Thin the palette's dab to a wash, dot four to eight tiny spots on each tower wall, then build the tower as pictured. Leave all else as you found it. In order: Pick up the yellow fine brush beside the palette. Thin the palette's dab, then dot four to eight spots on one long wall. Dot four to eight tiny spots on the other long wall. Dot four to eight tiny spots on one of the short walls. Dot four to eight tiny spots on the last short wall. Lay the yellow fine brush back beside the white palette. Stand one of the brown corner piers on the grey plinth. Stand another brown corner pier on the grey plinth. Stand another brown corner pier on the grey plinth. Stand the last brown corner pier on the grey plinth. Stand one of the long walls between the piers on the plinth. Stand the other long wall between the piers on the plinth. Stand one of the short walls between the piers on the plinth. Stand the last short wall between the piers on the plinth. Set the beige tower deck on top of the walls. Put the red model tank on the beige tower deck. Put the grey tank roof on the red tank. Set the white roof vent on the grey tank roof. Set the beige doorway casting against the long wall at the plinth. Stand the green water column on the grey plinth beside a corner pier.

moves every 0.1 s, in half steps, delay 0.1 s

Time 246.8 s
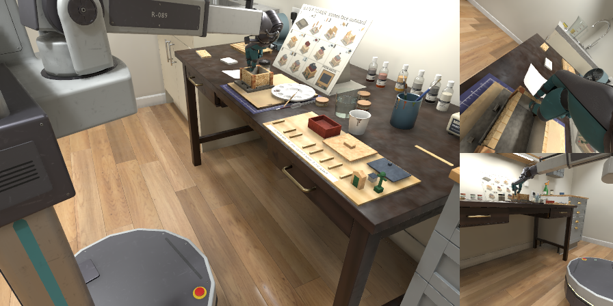C533 R521614580497600504461495592000t517544621i517562622m507533570r492528564l483531556e521561535

hold
hold
hold
hold
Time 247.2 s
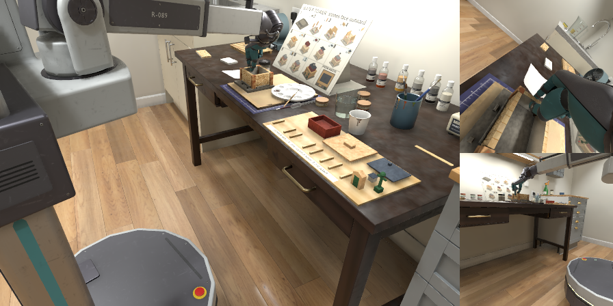C533 R521614580497600504461495592000t517544621i517562622m507533570r492528564l483531556e521561535

Rt503516493i501483495
hold
hold
hold
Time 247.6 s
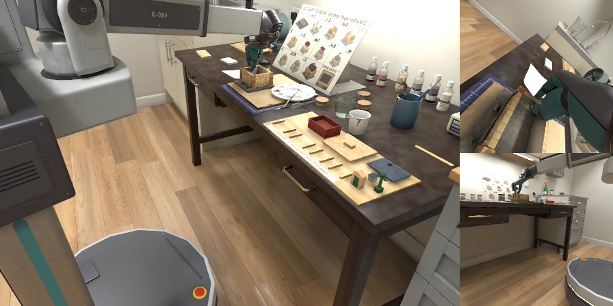C533 R521614580497600504461495592000t517544621i516562622m507533570r492528564l483531556e521561535

hold
hold
hold
hold
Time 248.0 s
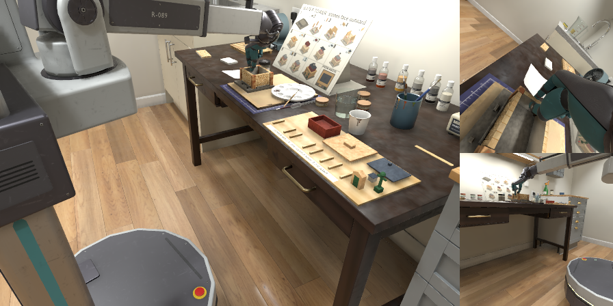C533 R521614580497600504461495592000t517544621i516562622m507533570r492528564l483531556e521561535

hold
hold
hold
hold
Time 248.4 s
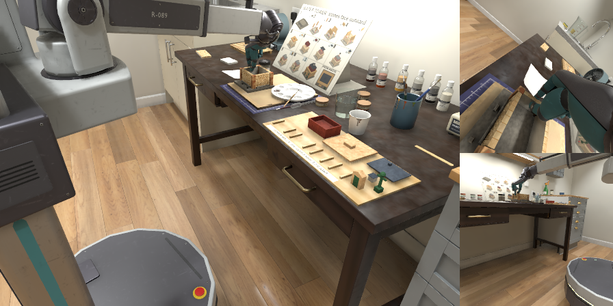C533 R521614580497600504461495592000t517544621i516562622m507533570r492528564l483531556e521561535

hold
hold
hold
hold
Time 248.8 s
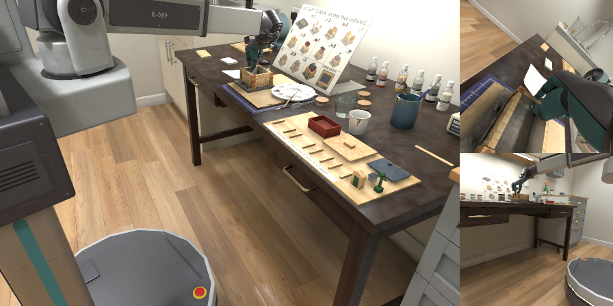C533 R521614580497600504461495592000t517544621i516562622m507533570r492528564l483531556e521561535

hold
hold
hold
hold
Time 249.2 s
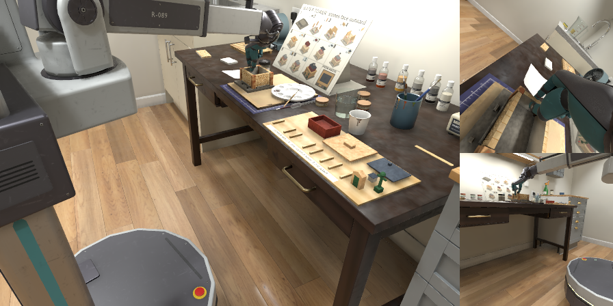C533 R521614580497600504461495592000t517544621i516562622m507533570r492528564l483531556e521561535

hold
hold
hold
hold
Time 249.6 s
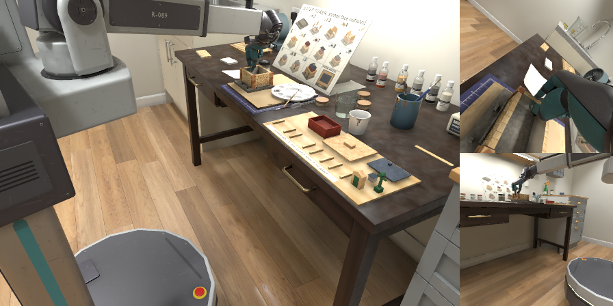C533 R521614580497600504461495592000t517544621i516562622m507533570r492528564l483531556e521561535

hold
hold
hold
hold
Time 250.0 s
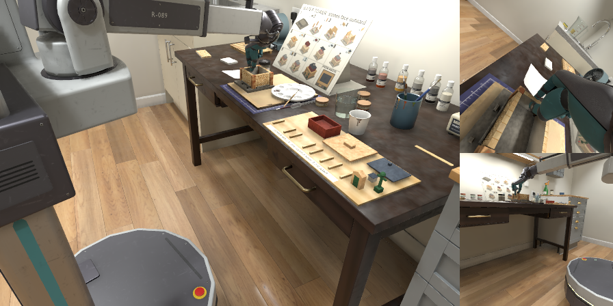C533 R521614580497600504461495592000t517544621i516562622m507533570r492528564l483531556e521561535

hold
hold
hold
hold
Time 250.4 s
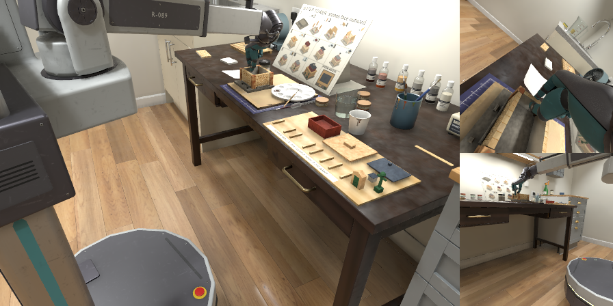C533 R521614580497600504461495592000t517544621i516562622m507533570r492528564l483531556e521561535

hold
Rt502516492
hold
hold
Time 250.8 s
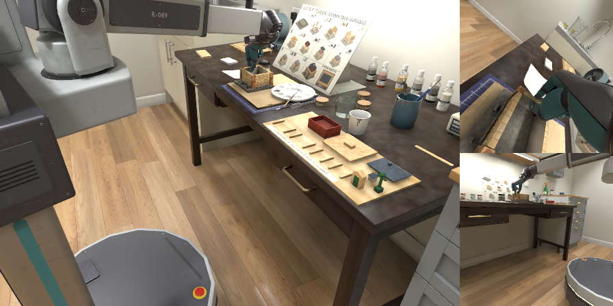C533 R521614580497600504461495592000t517544621i516562622m507533570r492528564l483531556e521561535

hold
hold
hold
hold
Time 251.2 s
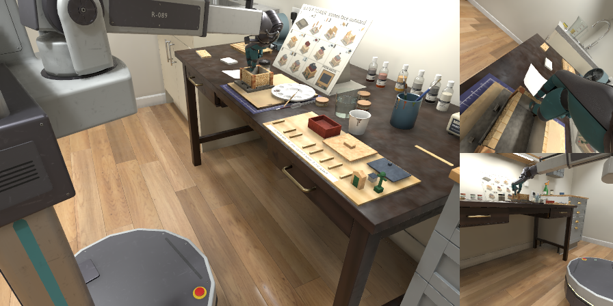C533 R521614580497600504461495592000t516544621i516562622m507533570r492528564l483531556e521561535

hold
hold
hold
hold
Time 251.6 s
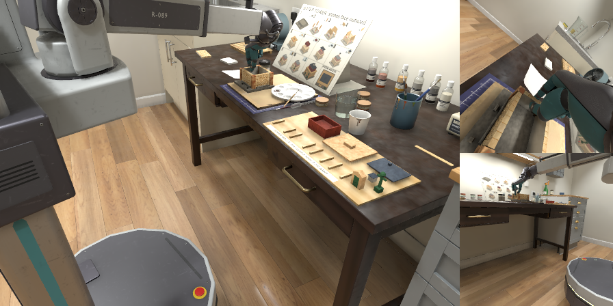C533 R521614580497600504461495592000t516544621i516562622m507533570r492528564l483531556e521561535

hold
hold
hold
hold
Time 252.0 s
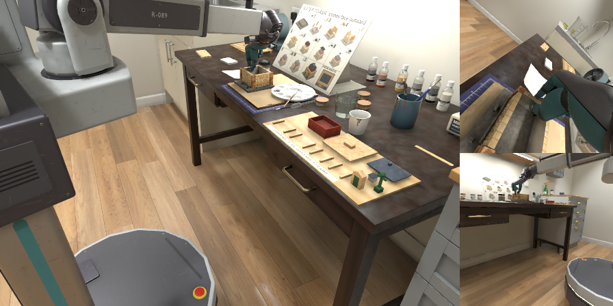C533 R521614580497600504461495592000t516544621i516562622m507533570r492528564l483531556e521561535

hold
hold
hold
hold
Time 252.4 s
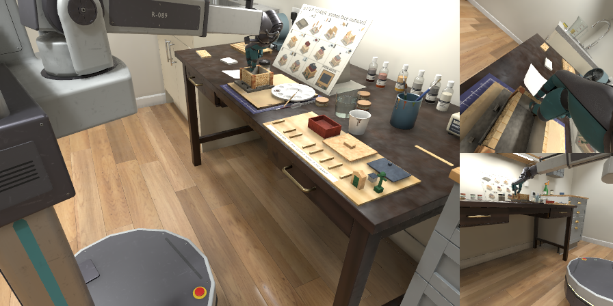C533 R521614580497600504461495592000t516544621i516562622m507533570r492528564l483531556e521561535

hold
hold
hold
hold
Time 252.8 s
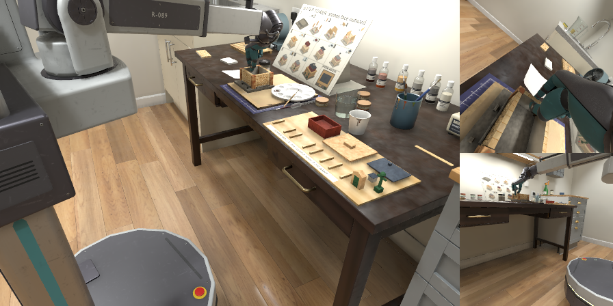C533 R521614580497600504461495592000t516544621i516562622m507533570r492528564l483531556e521561535

hold
hold
hold
hold
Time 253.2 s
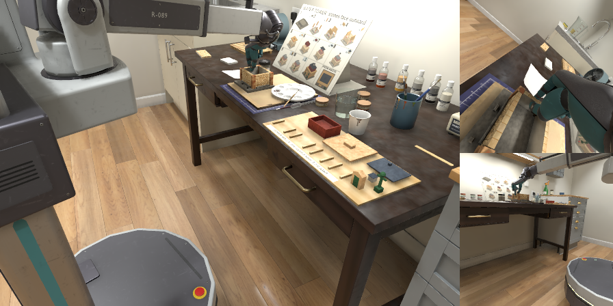C533 R521614580497600504461495592000t516544621i516562622m507533570r492528564l483531556e521561535

hold
hold
hold
hold
